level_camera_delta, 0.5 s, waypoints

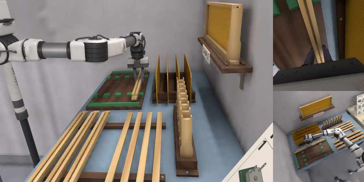R -14 403 1199, 1 100 0, 99 0 -13, 26. Base. Camera 458, -3 36 93, 100 7 0

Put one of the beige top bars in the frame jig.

R497521498500500500475
